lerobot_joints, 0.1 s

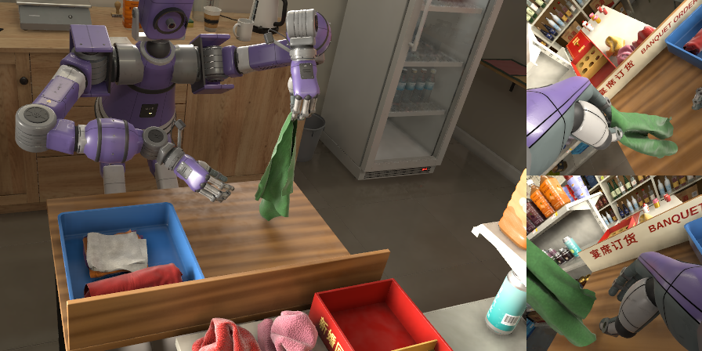R joints 109 37 -95 121 10 -41 147, 504 102 131, 5 89 -44, 100 -6 0, 36, tips 15 21 124, 21 72 126, 4 72 125, -13 73 122. L joints 155 49 -89 86 94 -98 28, 538 250 353, -19 11 -97, -97 12 21, 0, tips 16 -44 123, 21 -56 125, 5 -52 124, -12 -50 122. Torso joints 340. Base. Camera 1634 -404 927, -75 41 -52, 39 91 16
{"right_j1.pos": 109.3, "right_j2.pos": 36.7, "right_j3.pos": -95.1, "right_j4.pos": 121.5, "right_j5.pos": 10.1, "right_j6.pos": -41.2, "right_j7.pos": 147.1, "right_grip.pos": 38, "right_thumb_x.pos": 15.2, "right_thumb_y.pos": 21.0, "right_thumb_z.pos": 124.4, "right_index_x.pos": 21.1, "right_index_y.pos": 72.1, "right_index_z.pos": 125.7, "right_middle_x.pos": 3.6, "right_middle_y.pos": 72.4, "right_middle_z.pos": 125.2, "right_ring_x.pos": -12.5, "right_ring_y.pos": 72.7, "right_ring_z.pos": 122.0, "left_j1.pos": 155.4, "left_j2.pos": 48.7, "left_j3.pos": -88.9, "left_j4.pos": 86.3, "left_j5.pos": 93.7, "left_j6.pos": -97.5, "left_j7.pos": 28.5, "left_grip.pos": 0, "left_thumb_x.pos": 15.5, "left_thumb_y.pos": -43.5, "left_thumb_z.pos": 122.7, "left_index_x.pos": 21.5, "left_index_y.pos": -55.7, "left_index_z.pos": 125.1, "left_middle_x.pos": 4.6, "left_middle_y.pos": -52.2, "left_middle_z.pos": 124.2, "left_ring_x.pos": -12.0, "left_ring_y.pos": -49.7, "left_ring_z.pos": 121.8, "t1.pos": 339.6, "forward.pos": 0.0, "left.pos": 0.0, "turn_left.pos": 0.0}

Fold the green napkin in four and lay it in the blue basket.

{"right_j1.pos": 109.9, "right_j2.pos": 37.1, "right_j3.pos": -95.6, "right_j4.pos": 118.2, "right_j5.pos": 11.4, "right_j6.pos": -33.4, "right_j7.pos": 145.2, "right_grip.pos": 38, "right_thumb_x.pos": 15.4, "right_thumb_y.pos": 20.8, "right_thumb_z.pos": 124.6, "right_index_x.pos": 21.1, "right_index_y.pos": 72.0, "right_index_z.pos": 125.2, "right_middle_x.pos": 3.7, "right_middle_y.pos": 71.9, "right_middle_z.pos": 125.3, "right_ring_x.pos": -12.5, "right_ring_y.pos": 73.3, "right_ring_z.pos": 122.0, "left_j1.pos": 154.5, "left_j2.pos": 49.1, "left_j3.pos": -87.6, "left_j4.pos": 85.9, "left_j5.pos": 95.1, "left_j6.pos": -96.7, "left_j7.pos": 22.5, "left_grip.pos": 0, "left_thumb_x.pos": 16.4, "left_thumb_y.pos": -54.4, "left_thumb_z.pos": 118.5, "left_index_x.pos": 19.9, "left_index_y.pos": -46.3, "left_index_z.pos": 121.9, "left_middle_x.pos": 4.3, "left_middle_y.pos": -50.5, "left_middle_z.pos": 123.3, "left_ring_x.pos": -12.1, "left_ring_y.pos": -49.6, "left_ring_z.pos": 121.8, "t1.pos": 339.7, "forward.pos": 0.0, "left.pos": 0.1, "turn_left.pos": 0.0}
